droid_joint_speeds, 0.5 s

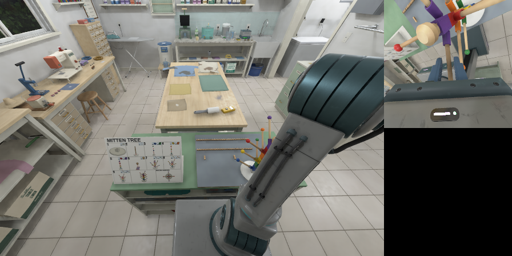R joints 19 13 -39 115 21 77 135, 306 -240 1132, 0 41 -91, -39 -84 -38, 24. Torso joints 593. Base. Camera 4 149 1605, 69 -1 -72, -1 -100 0

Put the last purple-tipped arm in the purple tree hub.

[0.06, -0.05, -0.05, -0.22, -0.09, 0.27, 0.00, 0.78, 0.000, 0.000, 0.000, 0.000]
